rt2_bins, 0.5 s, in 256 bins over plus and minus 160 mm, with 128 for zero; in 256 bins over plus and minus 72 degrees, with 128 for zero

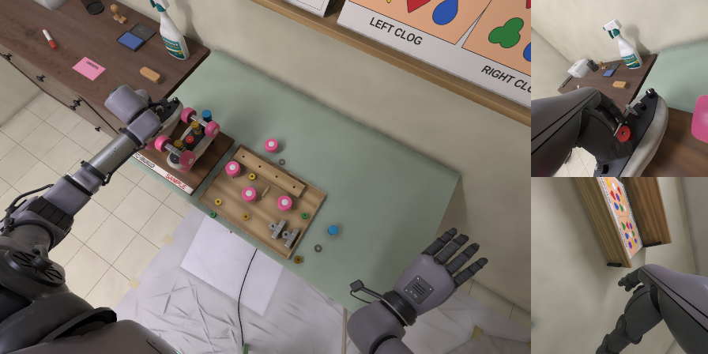R 444 -255 299, 75 -49 -44, 58 16 80, 96, tips 15 -12 123, 26 105 124, 5 106 125, -16 106 122, -40 102 103. L 423 610 143, 0 0 -100, -54 -84 0, 32, tips 15 -23 124, 23 -71 125, 5 -71 125, -11 -40 66, -27 -38 59. Base. Head 33 69. Camera 207 30 869, 30 20 -93, 54 -84 0

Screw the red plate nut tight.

0 128 128 128 128 128 128 0 128 128 128 128 128 128 128 128 128 128 128 128 128 128 128 128 129 125 128 128 177 170 128 128 128 128 128 128 128 128 128 128 128 128 128 128 128 128 128 128 128 128
